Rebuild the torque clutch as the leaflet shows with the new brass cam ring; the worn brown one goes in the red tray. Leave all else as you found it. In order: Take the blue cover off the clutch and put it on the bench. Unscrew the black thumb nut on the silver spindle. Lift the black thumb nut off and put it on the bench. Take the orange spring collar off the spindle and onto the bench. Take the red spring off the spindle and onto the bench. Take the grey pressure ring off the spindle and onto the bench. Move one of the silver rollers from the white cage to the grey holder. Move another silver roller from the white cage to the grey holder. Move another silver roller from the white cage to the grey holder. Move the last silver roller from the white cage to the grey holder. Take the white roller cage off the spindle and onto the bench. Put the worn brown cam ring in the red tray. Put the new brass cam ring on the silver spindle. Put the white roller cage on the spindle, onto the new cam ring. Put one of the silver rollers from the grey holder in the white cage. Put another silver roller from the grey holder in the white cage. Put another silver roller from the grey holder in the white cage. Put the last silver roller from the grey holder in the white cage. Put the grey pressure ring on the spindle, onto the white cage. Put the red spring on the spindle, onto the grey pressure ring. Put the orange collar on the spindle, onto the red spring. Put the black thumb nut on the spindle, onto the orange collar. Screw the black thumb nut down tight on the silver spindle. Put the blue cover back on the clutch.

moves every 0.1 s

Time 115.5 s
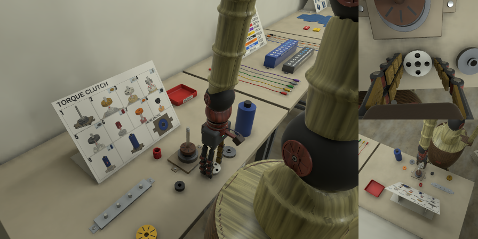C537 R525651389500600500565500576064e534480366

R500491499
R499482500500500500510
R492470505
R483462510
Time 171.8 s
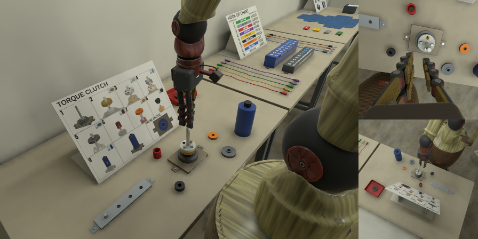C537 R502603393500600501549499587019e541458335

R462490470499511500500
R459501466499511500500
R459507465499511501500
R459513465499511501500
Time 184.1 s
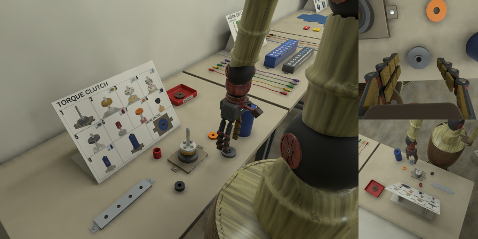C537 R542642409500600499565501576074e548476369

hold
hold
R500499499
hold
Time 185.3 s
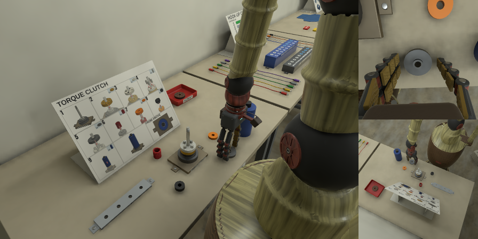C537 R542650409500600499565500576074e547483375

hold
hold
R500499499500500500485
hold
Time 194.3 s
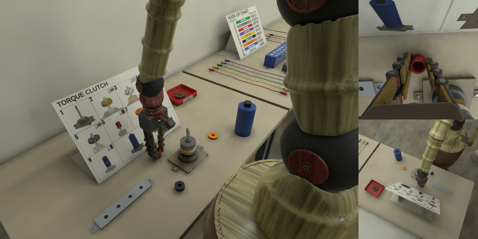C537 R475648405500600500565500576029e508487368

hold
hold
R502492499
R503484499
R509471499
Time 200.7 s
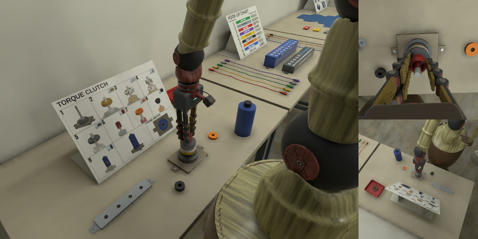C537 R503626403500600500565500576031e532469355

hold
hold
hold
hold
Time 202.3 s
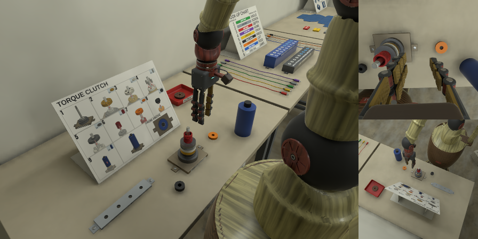C537 R519619420499600499565501576050e540466357

R527538528
R525539525
R521540521
R516538516
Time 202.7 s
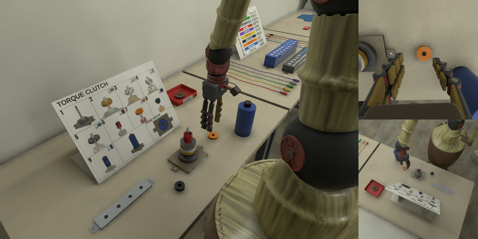C537 R528636431499600499565502576058e541478374

R509529509
R504518502
R501507499
hold
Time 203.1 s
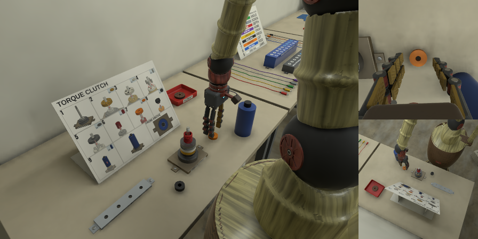C537 R530644432499600500565501576058e541484381

R500499500
R500499500
hold
hold
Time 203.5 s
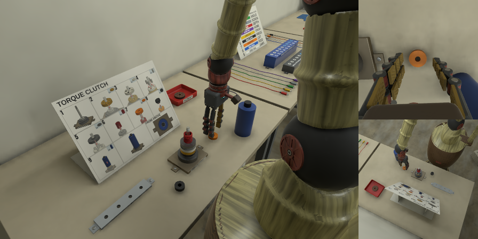C537 R530644433499600500565500576058e541484381

R500503498
R500508498
R500512499
R500512499500500500487
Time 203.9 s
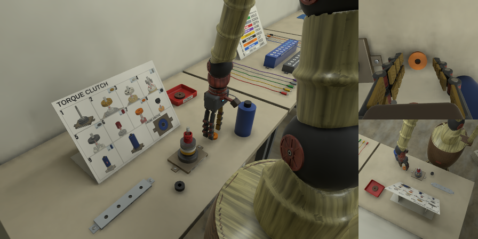C537 R530648433499600500565500576058e541486383

R501510498
R501505498
R500501499
hold
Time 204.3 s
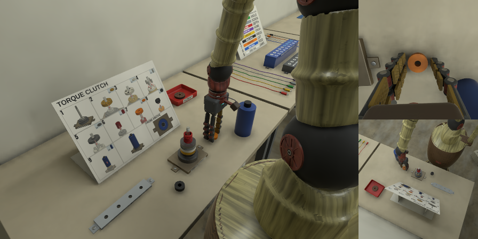C537 R530651433499600500565500576046e541489385

hold
R500498499500500500485
hold
hold
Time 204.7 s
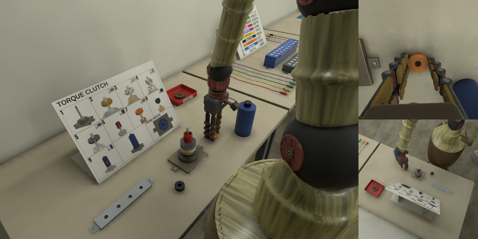C537 R530650433499600500565501576039e541489385

hold
hold
hold
hold
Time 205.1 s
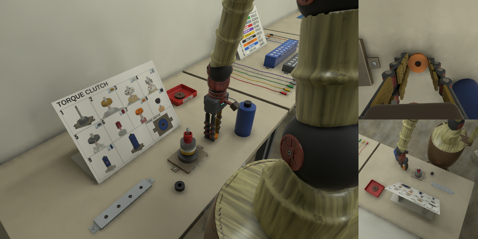C537 R530650433500600500565500576038e540489385

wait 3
R500499498
hold
hold
R500492498
R500483498
R500468499
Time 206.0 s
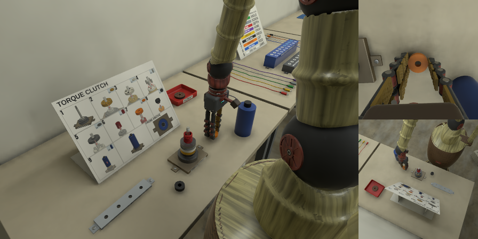C537 R530646432499600500565500576038e541487383

R500457498
R497449496
R493447492
R487450485
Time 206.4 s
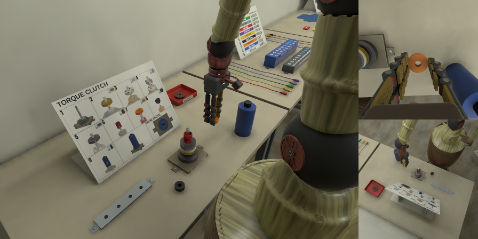C537 R528626430499600501565500576038e542474371

R480456478
R474463470
R470469465
R467477461
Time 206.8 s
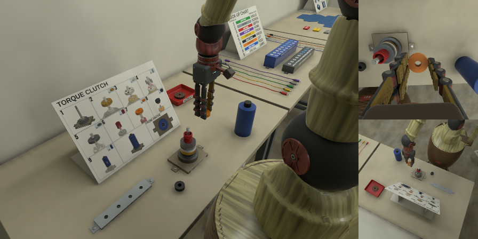C537 R517612418500600501565499576038e541465354

R465484460
R467492463
R473499468
R483505479
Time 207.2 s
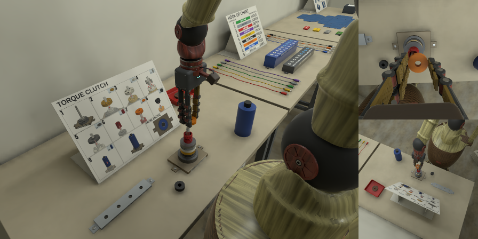C537 R505610403500600501565499576038e538461344

R492508490
R498507496
hold
hold
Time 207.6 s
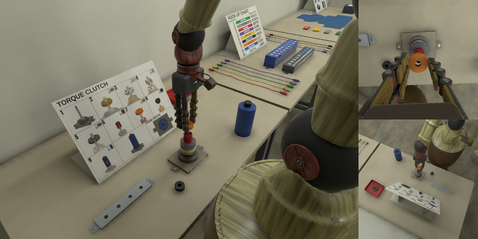C537 R503612402500600500565500576038e537462345

hold
hold
hold
R501499501
hold
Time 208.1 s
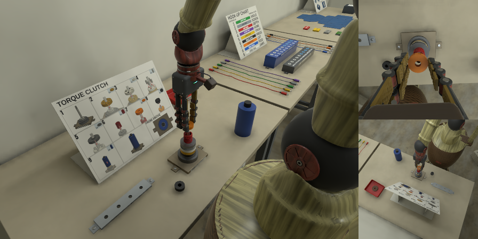C537 R503612402500600500565500576038e537462345

hold
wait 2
R501500499
R501502499
R501504499
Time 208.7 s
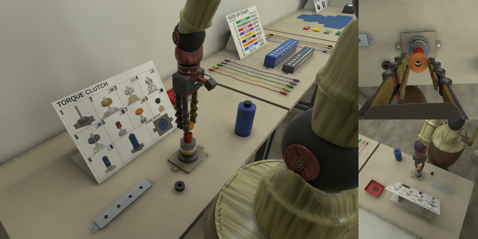C537 R504613402500600500565500576038e537462346

R500504500
R500503500
hold
hold
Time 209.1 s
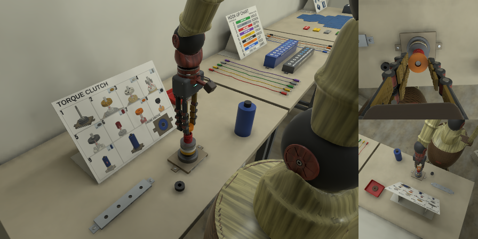C537 R503615402500600500565500576038e536463347

R501498499
hold
R501501499
R501505499
R501508499
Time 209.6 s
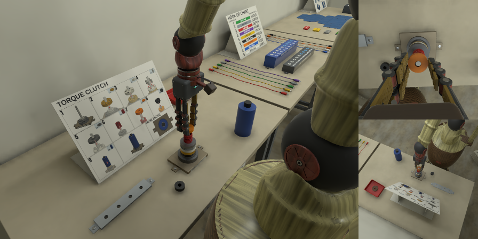C537 R503616402500600500565500576038e536464347

R501509500500500500507
R501508500
R501506499500500500515
R500502499501500500510
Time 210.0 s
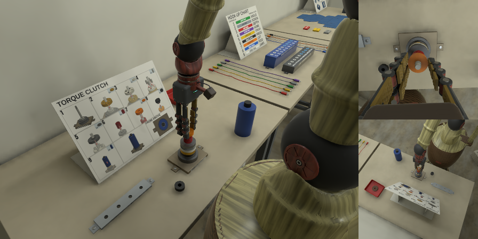C537 R504620402500600500565500576039e534465350

R500500499
hold
hold
hold
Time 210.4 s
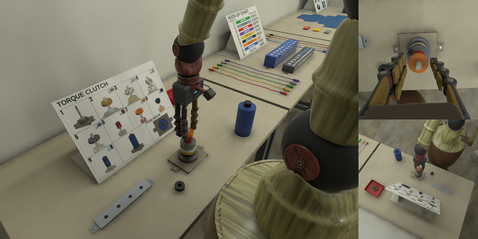C537 R503620402500600500565500576048e534466350

hold
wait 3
R501491499
R501483499500499500504
R500474496500495500500
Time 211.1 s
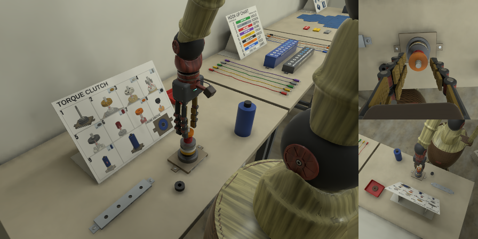C537 R503617402500600501565500576048e535464348

R499470490499489500500
R496474481500481500500
R494484472500473500500
R493498464500469500500
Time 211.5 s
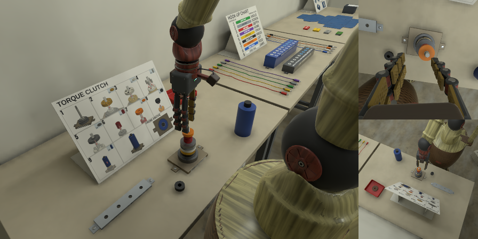C537 R502607395500600501543500590052e540459337

R492508462499468500500
R493516463499467500500
R493521466499467500500
R494525469500467500500
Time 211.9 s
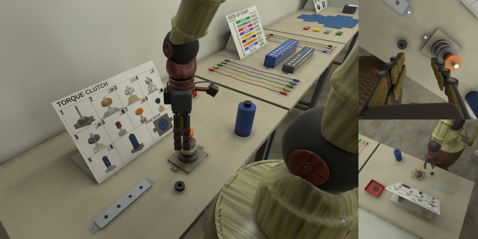C537 R498613380500600500496500600052e538460334

R496529472500467500500
R497533477499467501500
R498536482499467501500
R499538488499469501500
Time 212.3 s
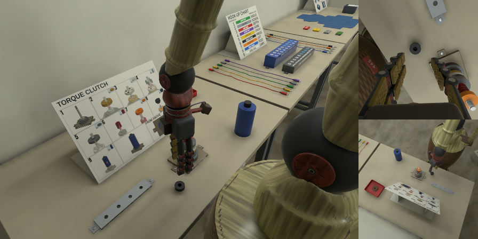C537 R496627370501600500450500587052e530465338

R500537493500472501500
R501529497500479501500
R501519499500486501500
R501508499
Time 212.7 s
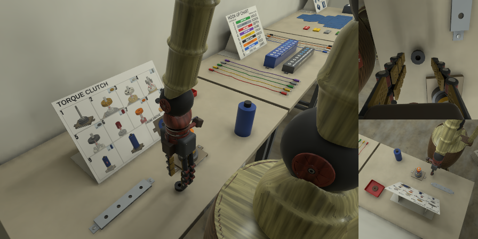C537 R496640368500600500425500566052e521473345

hold
R501499500
R501499500500500500500
hold
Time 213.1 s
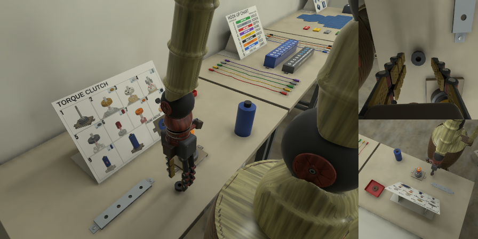C537 R496641368500600500424500565052e521473346

hold
R501504500
R502510500
R502514500
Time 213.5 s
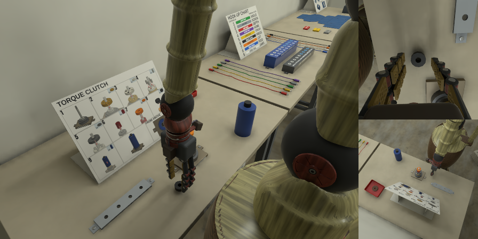C537 R496643368500600500424500565052e519475347

R501514500500500500487
R501511500
R501506500
R502502500
